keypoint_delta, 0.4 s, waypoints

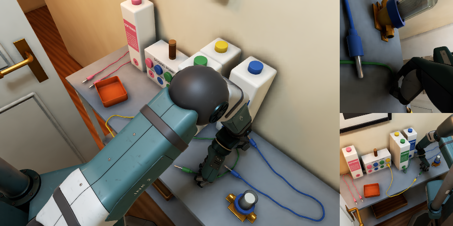R 87 759 295, -44 88 14, -31 0 -95, 0, tips 18 38 106, 19 52 108, 7 45 63. Base. Camera 760, -1 80 60, 100 1 0

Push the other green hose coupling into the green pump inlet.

R500500500507500521493500477t499483501i498522499m500499510 B500500500
